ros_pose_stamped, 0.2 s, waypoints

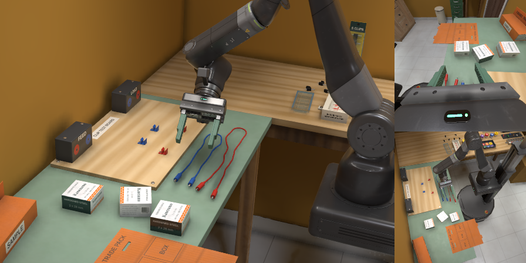R 472 137 932, -9 83 -54, 99 13 3, 70. Base. Camera 19 1468 1662, 28 -85 -45, -94 -34 5
pose: {position: {x: 0.4718, y: 0.1366, z: 0.9316}, orientation: {x: -0.572, y: -0.666, z: -0.326, w: 0.350}}
gripper: {position: 0.0700}
base: {forward: 0.0000, left: 0.0000, turn_left: 0.000}

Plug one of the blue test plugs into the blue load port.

pose: {position: {x: 0.4948, y: 0.1154, z: 0.8924}, orientation: {x: -0.617, y: -0.640, z: -0.323, w: 0.325}}
gripper: {position: 0.0303}
base: {forward: 0.0000, left: 0.0002, turn_left: 0.000}
